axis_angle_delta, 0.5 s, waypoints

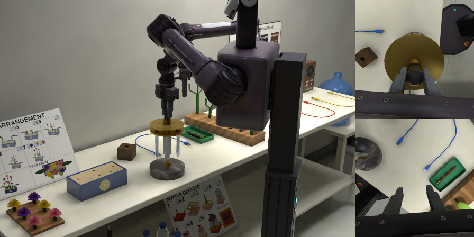R 410 -391 294, 0 0 -100, 34 -94 0, 46. L 401 -138 275, 0 0 -100, -82 57 0, 31. Base. Camera -281 1675 967, 31 -89 -35, -94 -33 0

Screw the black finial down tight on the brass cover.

right position: 0.0 0.0 0.0
left position: 0.0 0.1 -0.1; rotation: 0.00 0.00 -1.00 62.9; gripper: 2.4
base: 0.0 0.0 0.0
